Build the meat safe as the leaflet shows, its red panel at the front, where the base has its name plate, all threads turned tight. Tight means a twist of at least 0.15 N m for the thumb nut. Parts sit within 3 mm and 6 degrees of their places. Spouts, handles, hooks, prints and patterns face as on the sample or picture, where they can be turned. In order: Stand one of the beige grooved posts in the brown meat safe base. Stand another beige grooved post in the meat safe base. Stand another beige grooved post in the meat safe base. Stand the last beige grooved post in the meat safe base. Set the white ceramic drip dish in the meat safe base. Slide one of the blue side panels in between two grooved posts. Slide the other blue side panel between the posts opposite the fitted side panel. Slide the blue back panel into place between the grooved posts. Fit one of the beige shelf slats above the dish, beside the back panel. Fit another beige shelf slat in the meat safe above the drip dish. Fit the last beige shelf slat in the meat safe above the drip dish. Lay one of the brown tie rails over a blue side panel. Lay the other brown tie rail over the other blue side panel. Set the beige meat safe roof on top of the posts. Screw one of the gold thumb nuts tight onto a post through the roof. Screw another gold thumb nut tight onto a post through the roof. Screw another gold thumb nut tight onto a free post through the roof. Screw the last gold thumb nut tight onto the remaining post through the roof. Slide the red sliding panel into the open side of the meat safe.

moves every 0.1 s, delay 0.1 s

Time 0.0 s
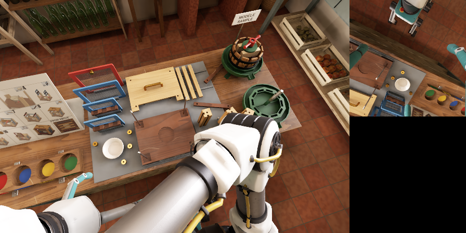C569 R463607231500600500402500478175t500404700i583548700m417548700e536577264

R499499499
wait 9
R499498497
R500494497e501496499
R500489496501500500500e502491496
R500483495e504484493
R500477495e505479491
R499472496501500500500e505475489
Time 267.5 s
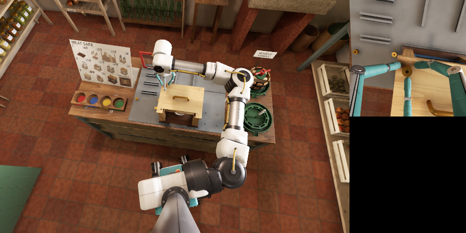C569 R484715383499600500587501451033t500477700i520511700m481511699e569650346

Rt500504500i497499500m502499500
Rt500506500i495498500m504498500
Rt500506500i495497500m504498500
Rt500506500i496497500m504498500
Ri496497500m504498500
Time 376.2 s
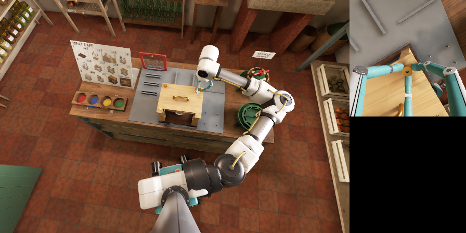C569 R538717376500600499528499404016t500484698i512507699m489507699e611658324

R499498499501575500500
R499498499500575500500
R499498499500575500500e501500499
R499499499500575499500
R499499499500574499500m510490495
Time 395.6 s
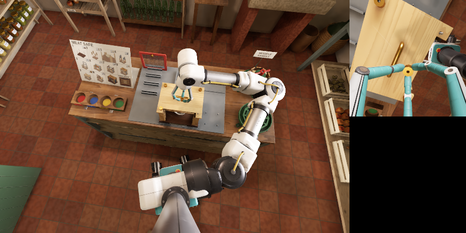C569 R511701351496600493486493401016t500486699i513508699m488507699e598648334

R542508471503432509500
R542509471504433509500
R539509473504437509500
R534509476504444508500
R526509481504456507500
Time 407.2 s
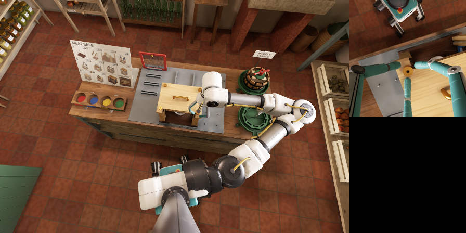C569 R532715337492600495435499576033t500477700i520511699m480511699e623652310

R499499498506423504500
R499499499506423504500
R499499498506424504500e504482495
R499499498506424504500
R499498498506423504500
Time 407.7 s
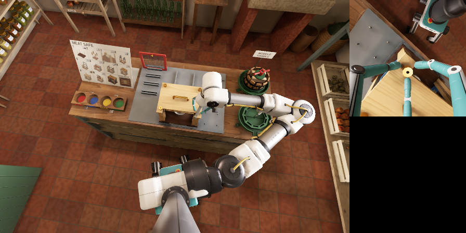C569 R532715337492600495402491483033t500477700i520511699m480511699e623652310

R500499498506422504500
R500499499506423504500
R500499499506424504500
R499499499506424504500
R499498499506424504500
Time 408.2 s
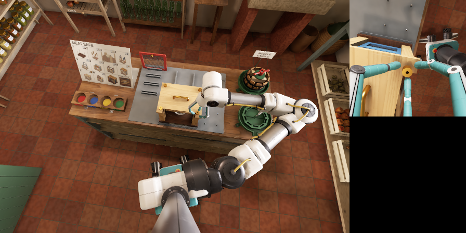C569 R533715337492600494457491410033t500477700i520511699m480511699e624650310

R500499499506424504500
R500499499506423504500
R500499499506423504500
R499499499506423504500
R499498499506426504500
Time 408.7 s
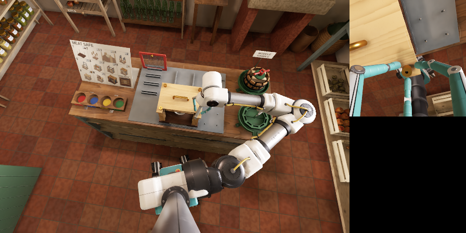C569 R533715337493600494564500423033t500477700i520511699m480511699e623652310

R499499499505443503500
R499499498503465502500
hold
hold
hold
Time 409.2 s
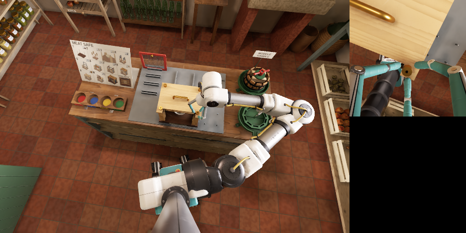C569 R533715337493600494596505473033t500477700i520511699m480511699e623653311

hold
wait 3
R496499498500499500500t500502500i499499500m501500501e501485498
R495499498t500506500i496498500m504498501
R496498499500500500500m504498500
R498499499t500506500i496498500m505497500
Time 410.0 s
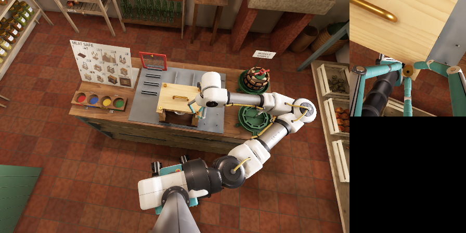C569 R532716337493600494597505475027t500481700i517510699m482510700e623650311

R494500497499500500500i496498500m505497500
R493501496t500503498i495498498m505497498
R497500497500502500500t500507497i489494496m510495496
R503499499500507500500t500500501i494496499m501500500
R505498500500515499500t500498502
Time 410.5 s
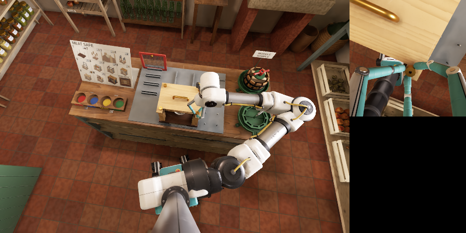C569 R531716336493600494596505474018t500488698i517511700m488507699e622649312

R504498500499528498500t500501499i494498498m504499499
R501498499497545497500t500510496i489497496m512493495
R500498498496559497500t500509496i493499497m510493496
R500498499495568496500t500511496i492497497m511491495
R500498499495573496500t500514495i488494496m515489494
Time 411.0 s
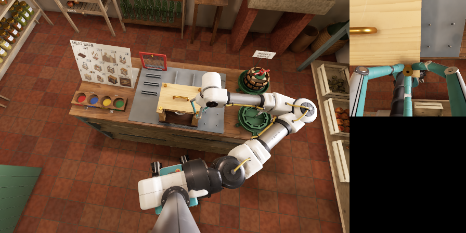C569 R532716337493600494571501430017t500486699i514508699m488507699e623650310

R500498499494574496500t500516494i486493495m517487492
R499498498494575496500t500517494i485492495
R499498498494575496500m517486491
R499498497494575495500t500515494i485492494
R499498497494574495500
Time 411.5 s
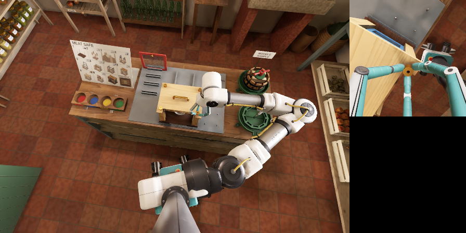C569 R532716337492600494479493403016t500486698i514508699m488505699e624650310

R499498497494574495500
R499498497494574496500i486492494m518490493
R499498497494575496500
R499498497494575496500
R498498497494575496500
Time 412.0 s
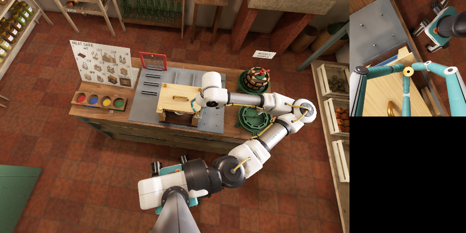C569 R532716337492600494410491458015t500486698i514508699m488503698e623651310

R498498497494575496500i486491494
R498498497494574496500
R498498497494574496500
R497498497494574496500
R497498498494575496500t499516494i486490494
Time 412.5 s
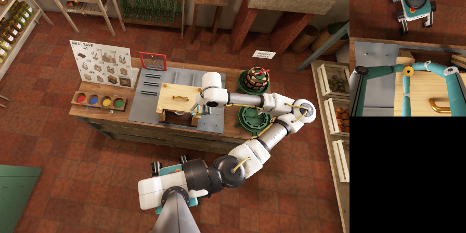C569 R532716337492600495422497563015t500486698i514507699m488503698e623651310

R497498498494575496500
R497498498494575496500
R497498499495574496500
R497498499495572496500
R497498499495570496500
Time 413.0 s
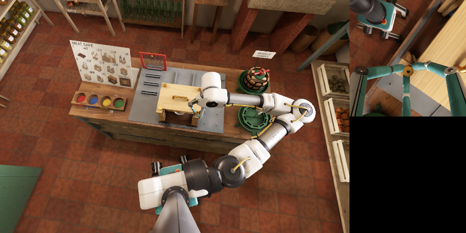C569 R532716337493600495512506599015t500486698i514507699m488503698e622651311

R498498499495571497500t499516495i487489495m517490493
R498498500495572497500t499517494i487489494
R498498500495574496500
R498498500495568496500t499516495
R498498500497548497500
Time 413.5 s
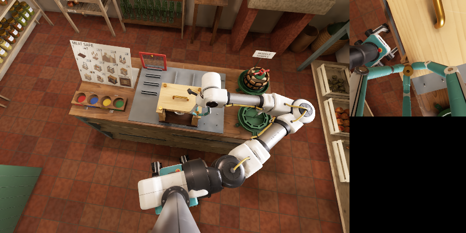C569 R532716337493600494589509545015t500486698i515506699m489504698e623652311

Re505476492
R499498500500511500500
Rt499516494i486491495
hold
hold
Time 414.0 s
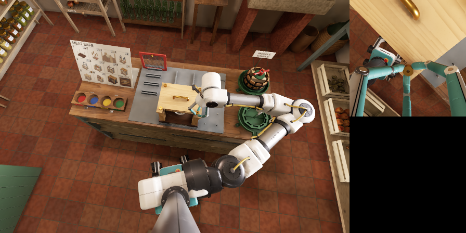C569 R532716337493600494599508515015t500487698i515506699m489504698e623652311

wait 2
Rt499517493i487491495m516489492
R499498502500499500500t499511496i492494497m511492495
R499498502500497500500t500503499i498499499m503498499
R499498502501489501500t500499500i501500500m499500500e501495497
R499498501502468502500t500499500i501501500m499501500
R499498501504448503500t500499500i502501500m500501500
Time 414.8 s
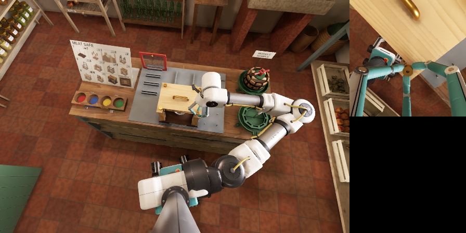C569 R533716337493600494598508517018t500485699i515507699m487504699e623652311

R499499500505433504500t500498500i503501500m500501500e503496496
R499499500506427504500t500495500i504503500m496505500
R499499499506424504500t500493501i502502501m495507500
R499499498506424504500t500495500i501502500e503498496
R499499498506423504500t500498500i500501500m499502500
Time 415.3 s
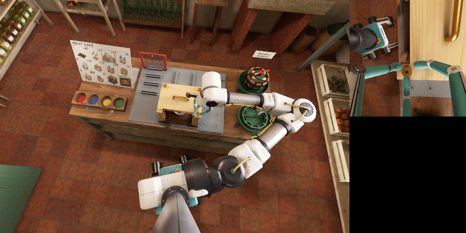C569 R532716338493600495553508584030t500479699i520510699m482509699e623651311

R498498499506423504500i500501500e502496497
R498498499505423504500
R498498499505423504500
R498499499505423504500
R498499498505425504500
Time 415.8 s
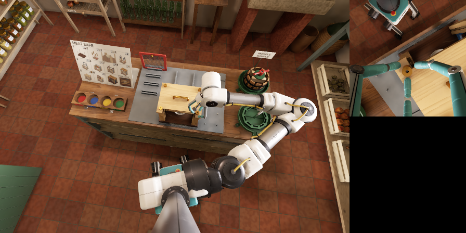C569 R532716338493600495453501589033t500477699i520511699m480511699e623650311

R499499498505429504500
R499499498505433504500
R499499498505433504500
R499499498506430504500
R499499498506427504500
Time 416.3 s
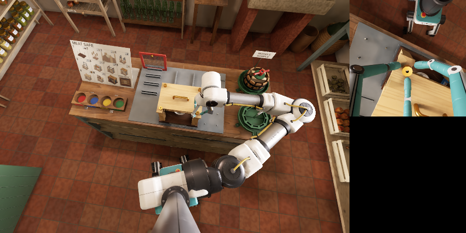C569 R532716337492600494401493512033t500477699i520511699m480511699e623651311

R499499498506425504500
R500499498506424504500
R499499498506423504500
R500499498506423504500e504481495
R499499499506423504500e499425489
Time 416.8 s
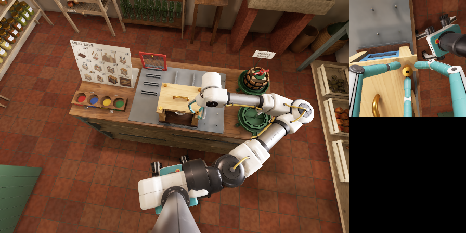C569 R532716337492600494430491429033t500477699i520511699m480511699e623653311

R500498499506423504500e496408486
R501498499506419505500e497421485
R504497500507411505500
R506497500507406506500e501462486
R505498500507412505500e504487490
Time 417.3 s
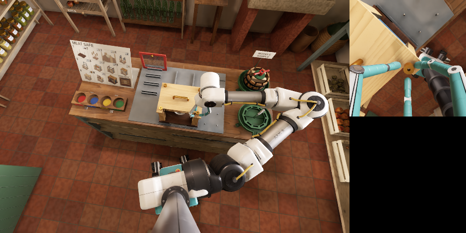C569 R531716337493600494524496403033t500477699i520511699m480511699e622634310

R502499500506423504500e504501495
R501500500505438503500e505513498
R500499499503459502500
R500499499502478501500
hold
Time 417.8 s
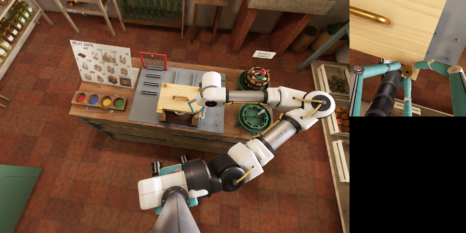C569 R533716337493600494595505468033t500477699i520511699m480511699e622631308

hold
hold
hold
Rt500503500i497499500m503499500
R498498498500501500500t500508500i496498500m503498500
R498498498500502500500t500504500m503498500
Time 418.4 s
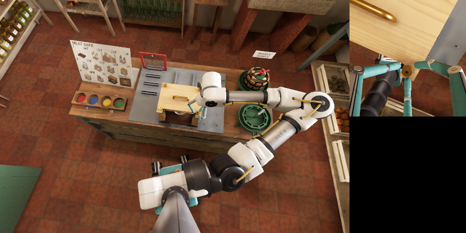C569 R533716337493600494597505476031t500478699i519511699m481511699e622632309

R498498498500504500500t500504500i496498500m503498500
R499499499499510500500t500503500i496498500m503498500e502498496
R499499499498520499500m503498500e501493496
R499499499497538498500t500503499i494497498m505497499
R499499498496554497500t500507497i489494496m510495496e499487495
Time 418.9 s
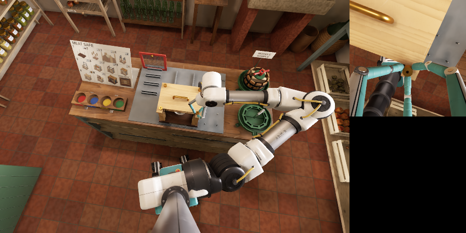C569 R532716337492600494594505466020t500484699i514508699m486508699e622631308

R499499498495563496500t500509497i487494495m511493496e496476494
R499499498495566496500t500509497i487494495m511492495e492465493
R498498498495568496500m509492496e492467493
R498498498495571496500
R499498498495573495500i486494495m509491496e497485495
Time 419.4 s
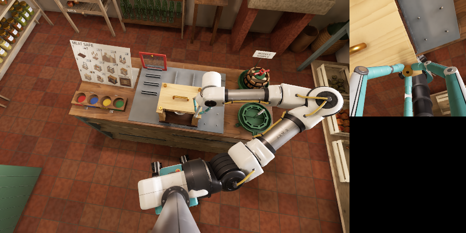C569 R532716337492600494550498413016t500486698i513507699m488508698e619621307

R498499498495575495500t500511497i484493494m511490495
R498498498495575495500t500511496m512489494e502501498
R498498499495576496500t500509497i487495495m509491496e505509499
R498499499494575496500t500510496i486494494m510491495e508516500
R498499499494576496500m511490495e509521501
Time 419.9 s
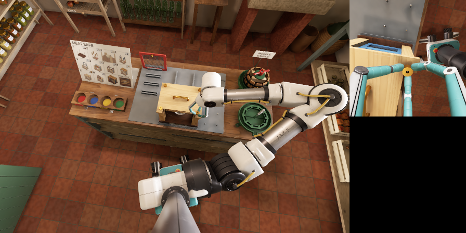C569 R532716337493600495454492411016t500485698i513507699m488507698e618617306

R498499499494576496500t500509498i488495496m509492496e510528502
R498498499494576496500t500509498e511532502
R499499499495575496500t500511497i487494495m510491495
R499499499495575496500i489494496m509492496
R499499499495575496500t500510497i490494496e507513497
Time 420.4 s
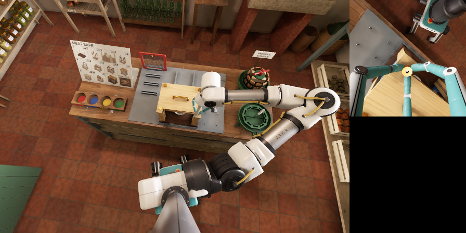C569 R532716337493600494400493504016t500484698i511507698m488506698e620626308

R499499499494576496500
R499499499494576496500i490493496
R499499499494576496500i491493496
R499499499494575496500
R500499498495575496500i490493496
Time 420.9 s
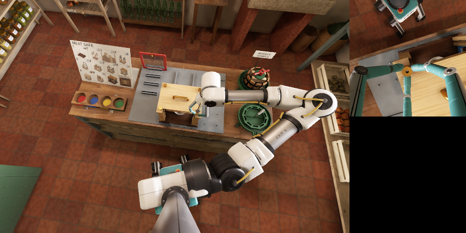C569 R532716337493600494452501587016t500484698i511507698m487506698e621628308

R500499498495576496500t500512496i488491495m512490495e503499495
R499499498495576496500t500514495i486490493m514489494e504504496
R499499498494576496500t500515495i484489493m514488494
R499499498494575496500i485489493
R499499498494575496500
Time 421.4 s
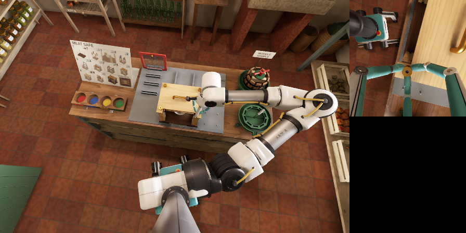C569 R532716337493600495550508586015t500485698i511507698m488506698e621628308

R499499497495575496500
R499499497496559497500
R499499498497537498500
R498499498
Ri486488494
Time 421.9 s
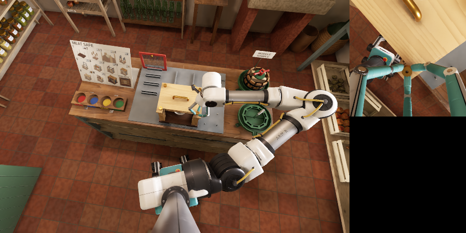C569 R532716337493600494598508516015t500485698i511507698m488506698e621629308

R498498498500502500500
hold
hold
R498499498500498500500t500513495i487489494m512488494
R498499498501492500500t500506498i494495498m506495498e501500498
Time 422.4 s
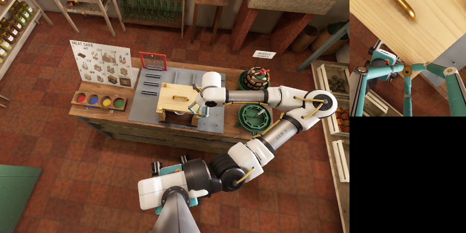C569 R532716337493600494599508510015t500485698i512507698m488506698e621629308

R498499498502472501500t500499500i500500501m500501500
R498499499504451503500i501500500m499501500
R499499499505435504500t500498500i502500500m499501500e504505496
R499499499505428504500t500498500i502499499m498501500
R499498499505425504500t500496500i502501500m497502500
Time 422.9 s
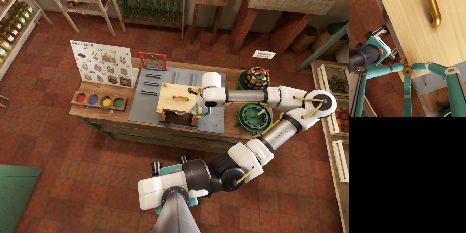C569 R532716337493600494581509558021t500483698i514509699m486508698e621629308

R498499499505424504500t500498500i502501500m498501500
R499499500505424504500e504507498
R499499499506423504500t500499500i503501500m498501500
R499498499506423505500t500498501i503502501m498502501
R498499498506423504500m497502501e503506498
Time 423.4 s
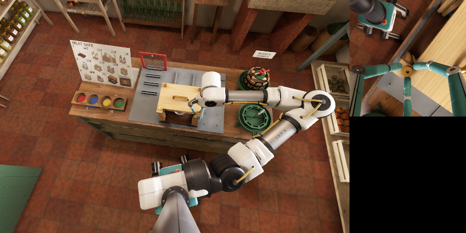C569 R532716337493600494492505600027t500479698i517510699m483510699e621630309

R499499499505424504500t500498501i502501501
R498499499506424504500e501500498
R498499499505424504500e502496497
R499499498506424504500e500492496
R499499498505424504500e498478494
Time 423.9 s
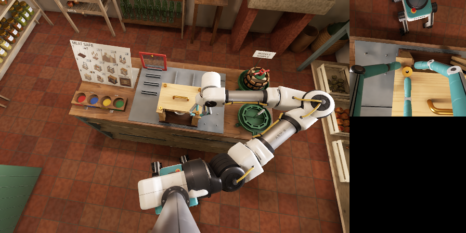C569 R532716337493600494410496544032t500477700i519511700m481511699e621631309

R499499498505425504500e493464492
R499498498506425504500e488456491
R499498498506425504500e488456490
R500498498506425504500e489464491
R501499499506424504500e491472492
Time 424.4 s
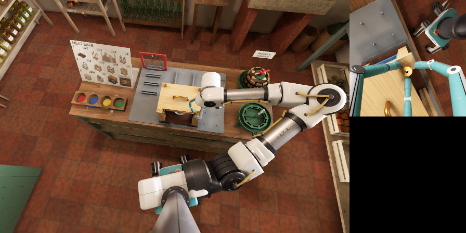C569 R532716337493600494417491446032t500477700i519511700m480511699e618617307

R501499499506424504500e496485494
R500499499506423504500e499493495
R500499499505423504500
R500499499505423504500e508512499
R500499499505424504500
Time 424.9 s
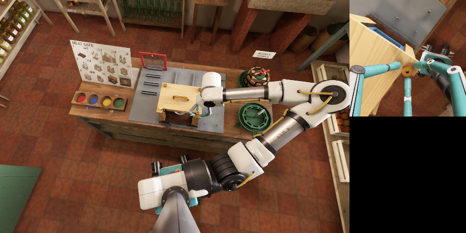C569 R532716337493600494505495400032t500477700i519511700m480511699e615610305

R499498499506424505500
R499499499506424505500e516532501
R499499499506426504500e516537502
R500499499504444503500
hold
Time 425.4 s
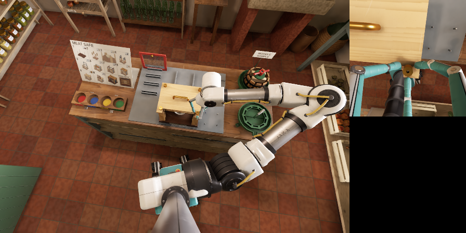C569 R532716337493600494588504452032t500477700i519511700m480511699e618618307

R499498499501485501500
hold
R499499499
hold
hold
R499499499500501500500t500503500i498499500m502499500
